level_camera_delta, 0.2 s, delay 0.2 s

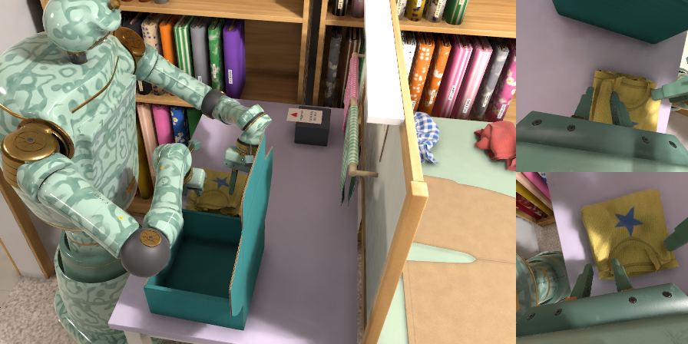R -186 888 923, 9 90 43, 98 0 -19, 34. L -52 885 915, -20 94 -29, -96 -14 24, 30. Base. Camera 944, 0 66 75, 100 0 0

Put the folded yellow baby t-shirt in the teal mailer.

R502474498499500500507 L506470513501500499500 B500500500
